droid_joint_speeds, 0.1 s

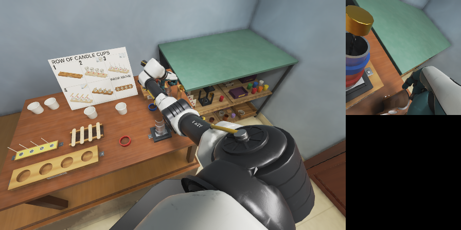R joints 45 19 41 -23 -77 77, 557 -523 113, 0 0 -100, 6 -100 0, 36, tips 15 11 124, 15 82 126, 6 44 74, -10 40 66, -21 39 59. Torso joints 445. Base. Head -45 52. Camera 46 -58 721, 44 -43 -79, -70 -71 0

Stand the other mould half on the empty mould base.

[0.00, 0.00, 0.00, 0.00, 0.00, 0.00, 0.62, 0.000, 0.000, 0.000, 0.000, 0.000, 0.000, 0.000, 0.000, 0.000, 0.000, 0.000, 0.000, 0.000, 0.000, 0.000, 0.000, 0.000, 0.000, 0.00, 0.00, 0.00]
